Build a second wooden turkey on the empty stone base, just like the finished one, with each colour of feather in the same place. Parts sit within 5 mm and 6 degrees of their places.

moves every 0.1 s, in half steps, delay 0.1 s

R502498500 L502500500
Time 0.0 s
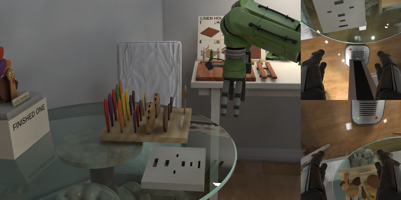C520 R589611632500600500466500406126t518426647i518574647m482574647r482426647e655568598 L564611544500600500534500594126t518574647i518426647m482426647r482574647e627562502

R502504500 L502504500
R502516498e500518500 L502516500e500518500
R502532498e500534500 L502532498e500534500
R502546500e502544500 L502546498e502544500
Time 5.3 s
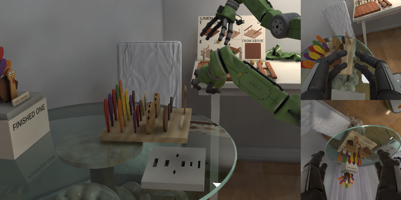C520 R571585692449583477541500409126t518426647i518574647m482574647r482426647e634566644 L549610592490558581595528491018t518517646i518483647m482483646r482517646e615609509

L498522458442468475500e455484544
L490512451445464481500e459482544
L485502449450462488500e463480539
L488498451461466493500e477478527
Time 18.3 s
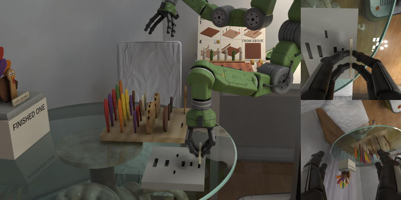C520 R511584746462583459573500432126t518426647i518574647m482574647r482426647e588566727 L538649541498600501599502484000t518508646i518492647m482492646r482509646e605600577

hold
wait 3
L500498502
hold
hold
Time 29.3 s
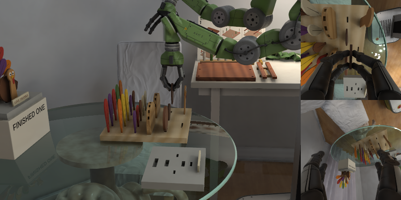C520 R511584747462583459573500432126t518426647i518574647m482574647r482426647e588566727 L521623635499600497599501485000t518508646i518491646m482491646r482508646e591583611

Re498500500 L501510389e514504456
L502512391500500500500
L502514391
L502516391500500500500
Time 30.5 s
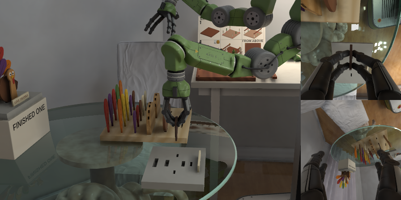C520 R511584747462583459573500432126t518426647i518574647m482574647r482426647e588566727 L521634568500600500599500485000t518508646i518492646m482491646r482508646e595589585

L501526474
L503526490
L504516497
hold
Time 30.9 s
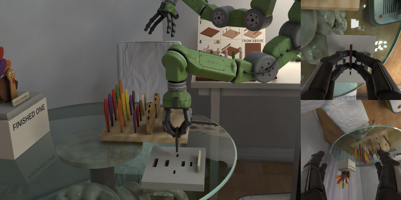C520 R511584746462583459573500432126t518426647i518574647m482574647r482426647e588566727 L521640561500600500599500485000t518508646i518492646m482491646r482508646e594591582

hold
hold
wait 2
L500500502
hold
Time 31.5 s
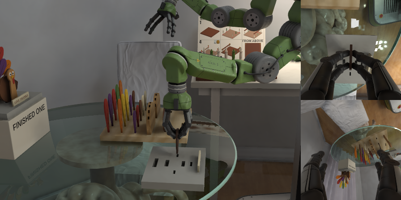C520 R511584746462583459573500432126t518426647i518574647m482574647r482426647e588566727 L521641561500600500599500485000t518508646i518492646m482491646r482508646e595591582

hold
L502498500
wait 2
L504504497502500500500
L504508497502500502500
L504510499
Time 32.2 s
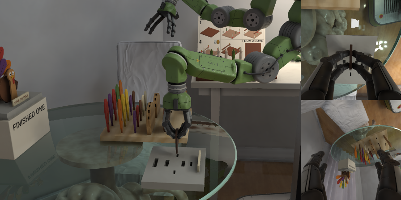C520 R511584747462583459573500432126t518426647i518574647m482574647r482426647e588566727 L521641562500600500599500485000t518508646i518492646m482491646r482508646e595591582

L504510499
L502510500
L502510498
L502510500
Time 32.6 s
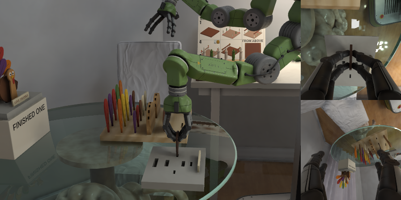C520 R511584746462583459573500432126t518426647i518574647m482574647r482426647e588566727 L521644562499600501599501485000t518508646i518492646m482491646r482508646e595592582

L502510500
L502510500
L502510498
L502510500
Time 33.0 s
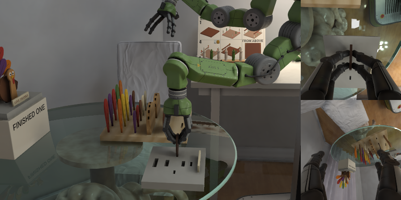C520 R511584747462583459573500432126t518426647i518574647m482574647r482426647e588566727 L521646562499600501599501485000t518508646i518492646m482491646r482508646e596593582

L502510500
L502506500
hold
hold
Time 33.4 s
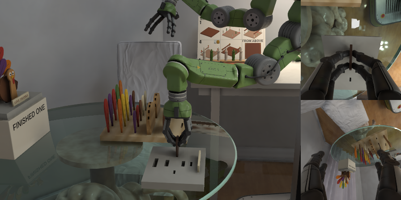C520 R511584747462583459573500432126t518426647i518574647m482574647r482426647e588566727 L521648562499600501599501485000t518508646i518492646m482491646r482508646e596593582

Lt500494497i500510496m500511495r500491496
Lt500499500i500501500m500501500r500499500
Lt500501500i500499500m500499500r500501500
L502500500t500501500i500498500m500498500r500501500
Lt500502499i500498499m500498499r500502499
Lt500502500i500498500m500498500r500502500
L502498498t500507500i500494500m500494500r500507500
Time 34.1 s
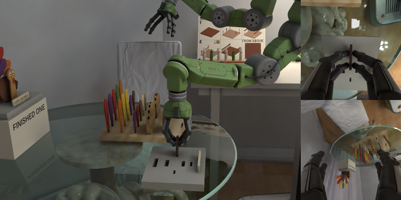C520 R511584747462583459573500432126t518426647i518574647m482574647r482426647e588566727 L521648562499600501599501485006t518511646i518489646m482489646r482511646e596593582

L502494498
L502482498t500504500
L502466500
L502452502
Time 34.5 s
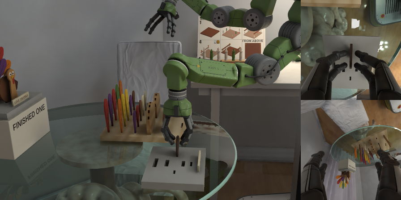C520 R511584747462583459573500432126t518426647i518574647m482574647r482426647e588566727 L521646562499600501599501485017t518517646i518483647m482483646r482517647e596593582

L503448510502502500500
L502450528502514500500
L500456546500530498500
L499464557500546498500
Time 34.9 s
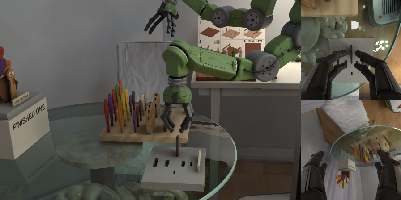C520 R511584746462583459573500432126t518426647i518574647m482574647r482426647e588566727 L521637565499600501598502481018t518517646i518483647m482483646r482517647e595590583

L500470561502560500500
L500476559502568500500
L500478559502572498500
L498482559502572498500
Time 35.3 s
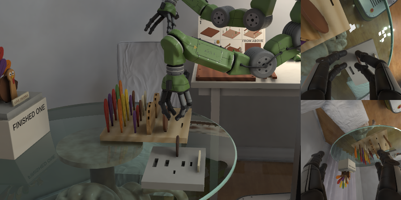C520 R511584747462583459573500432126t518426647i518574647m482574647r482426647e588566727 L520629579500600501578501438018t518517646i518483647m482483646r482517647e594588587

L498484561502572498500e491486521
L500488561502572500500
L502490560500572500500
L502492562500572498500
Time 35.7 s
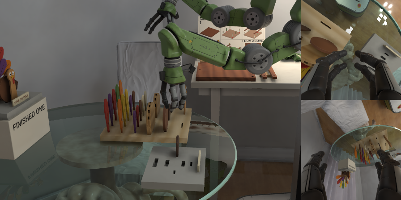C520 R511584747462583459573500432126t518426647i518574647m482574647r482426647e588566727 L520627591502600502541501409018t518517646i518483647m482483646r482517647e593586592

L500492563500572498500
L498494561502570498500
L498496561502572500500
L500498563500572500500
